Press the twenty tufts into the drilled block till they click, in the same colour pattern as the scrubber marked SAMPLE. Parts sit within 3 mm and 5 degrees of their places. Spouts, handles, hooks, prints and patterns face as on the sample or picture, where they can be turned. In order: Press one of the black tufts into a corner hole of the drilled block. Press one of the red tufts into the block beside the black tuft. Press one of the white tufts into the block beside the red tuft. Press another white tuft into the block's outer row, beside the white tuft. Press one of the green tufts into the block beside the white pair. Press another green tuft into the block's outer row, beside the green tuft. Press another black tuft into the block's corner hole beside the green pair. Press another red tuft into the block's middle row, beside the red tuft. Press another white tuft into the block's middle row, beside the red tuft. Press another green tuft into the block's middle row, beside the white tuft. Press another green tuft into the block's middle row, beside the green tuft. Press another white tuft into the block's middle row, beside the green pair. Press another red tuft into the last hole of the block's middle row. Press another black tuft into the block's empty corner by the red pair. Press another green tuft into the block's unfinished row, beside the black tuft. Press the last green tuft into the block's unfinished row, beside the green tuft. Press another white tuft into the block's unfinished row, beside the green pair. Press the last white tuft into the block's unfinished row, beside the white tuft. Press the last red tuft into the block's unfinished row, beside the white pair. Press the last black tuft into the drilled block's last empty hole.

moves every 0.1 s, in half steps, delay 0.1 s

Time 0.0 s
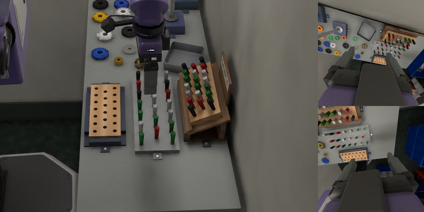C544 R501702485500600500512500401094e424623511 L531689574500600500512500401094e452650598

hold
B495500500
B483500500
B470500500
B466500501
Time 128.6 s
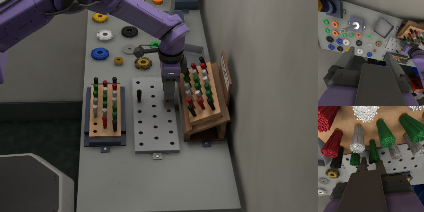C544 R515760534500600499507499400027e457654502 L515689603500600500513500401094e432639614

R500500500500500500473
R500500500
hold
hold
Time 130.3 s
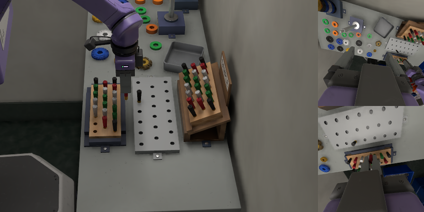C544 R481740515501600500507500400012e429625486 L515689603500600500513500401094e432639614

R400510442
R414532449
R443556466
R472570484
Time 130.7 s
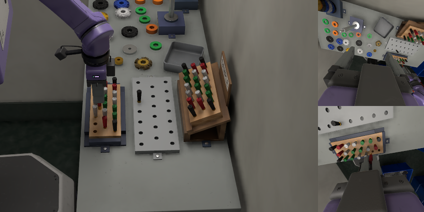C544 R466744506500600500507499400012e422622482 L515689603500600500513500401094e432639614

R493558496
hold
hold
hold
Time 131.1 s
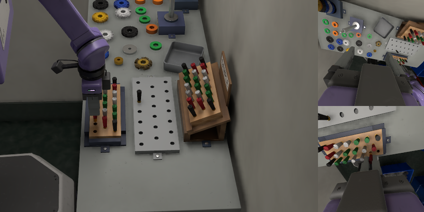C544 R465751506500600499507499400012e427624486 L515689603500600500513500401094e432639614

R498498500
R500502500
R500510502
R500520500
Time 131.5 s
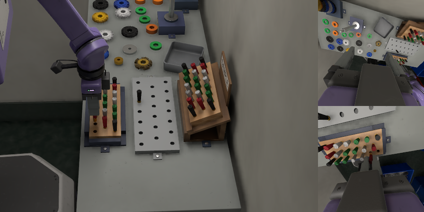C544 R465752506500600499507499400012e428624486 L515689603500600500513500401094e432639614

R500530500
R500536500
R500528500
hold
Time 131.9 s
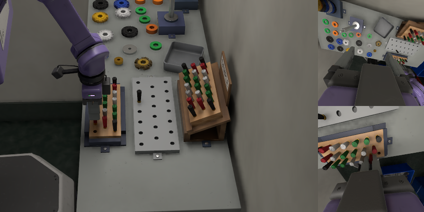C544 R465757506500600499507499400012e432627488 L515689603500600500513500401094e432639614

hold
hold
hold
R500504500500500500510
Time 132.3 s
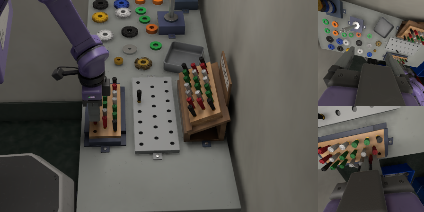C544 R465757506500600499507499400012e432627489 L515689603500600500513500401094e432639614

R500504500500500500506
R500498500
R500474500
R500454498
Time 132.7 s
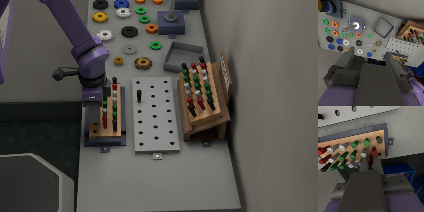C544 R465757506500600499507499400018e432626488 L515689603500600500513500401094e432639614

R501458485
R500480475
R500508475
R501522487
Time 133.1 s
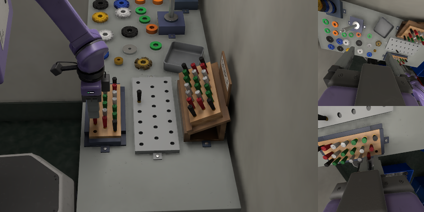C544 R465752503500600499507499400018e427624484 L515689603500600500513500401094e432639614

R501528496
R500526500
hold
hold
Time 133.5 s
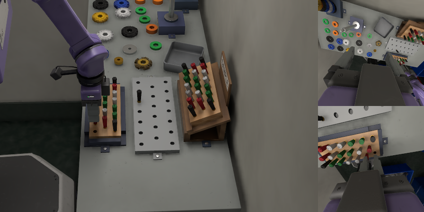C544 R465753502501600500507500400018e429625484 L514688603500600500513500401094e432639614

hold
R504502499500500500500
hold
hold
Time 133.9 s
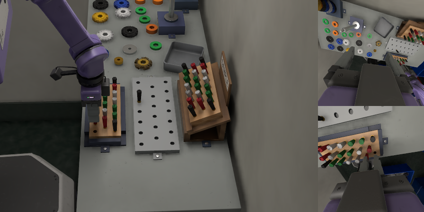C544 R466753502501600501507501400018e429625483 L515689603500600500513500401094e432639614

R502504500
hold
R502502500498500500509
R502498500 L502502500
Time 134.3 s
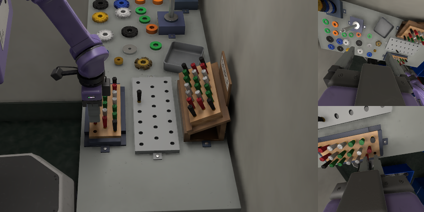C544 R466753502501600500507500400027e429625484 L515689603500600500513500401094e432639614

R503492503
R517486519
R536484539
R555484559
